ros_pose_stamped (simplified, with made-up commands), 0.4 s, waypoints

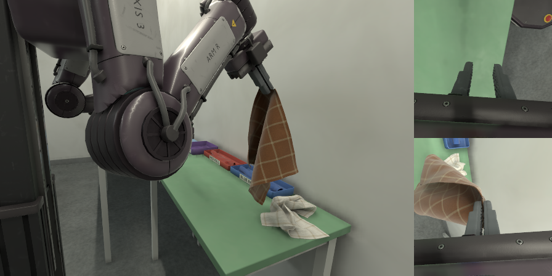R 430 -95 383, 68 0 -73, 73 -1 68, 3. L 321 256 112, 0 0 -100, -100 0 0, 30. Base. Camera 58 -521 365, 44 88 -21, 90 -44 3
right_pose: {position: {x: 0.4300, y: -0.0952, z: 0.3828}, orientation: {x: 0.662, y: 0.654, z: 0.262, w: 0.258}}
right_gripper: {position: 0.0025}
left_pose: {position: {x: 0.3210, y: 0.2563, z: 0.1124}, orientation: {x: 0.706, y: -0.709, z: 0.002, w: 0.001}}
left_gripper: {position: 0.0298}
base: {forward: 0.0000, left: 0.0000, turn_left: 0.000}

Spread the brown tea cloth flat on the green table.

right_pose: {position: {x: 0.4300, y: -0.0977, z: 0.3828}, orientation: {x: 0.661, y: 0.654, z: 0.262, w: 0.258}}
right_gripper: {position: 0.0000}
left_pose: {position: {x: 0.3210, y: 0.2544, z: 0.1129}, orientation: {x: 0.706, y: -0.709, z: 0.002, w: 0.001}}
base: {forward: -0.0001, left: 0.0307, turn_left: -0.002}
